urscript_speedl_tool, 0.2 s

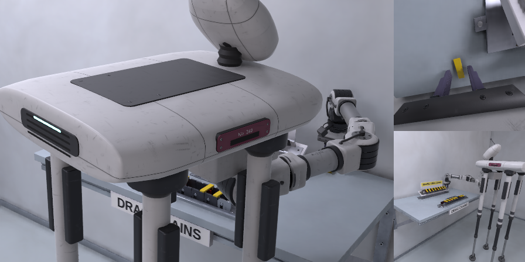R 484 793 1758, 0 100 1, -82 0 57, 38. Base. Camera 1674, 1 37 93, 100 -4 0

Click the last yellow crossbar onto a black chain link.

speedl(in_tool([0.001, 0.000, 0.045, 0.00, 0.00, 0.00]), a=5)
rq_move(239)
set_base([0.000, 0.000, 0.00])
